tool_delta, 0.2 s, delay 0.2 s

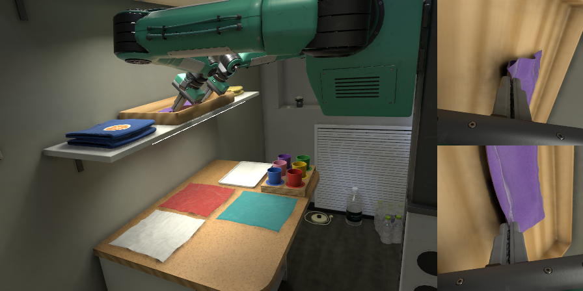R -84 174 1259, -62 71 33, -62 -71 34, 2. L -179 174 1092, -62 71 33, -62 -70 34, 2. Base. Camera 601, -3 30 95, 100 10 0

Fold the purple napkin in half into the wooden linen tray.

R500497497502500500498 L500497497502500500498 B500500500
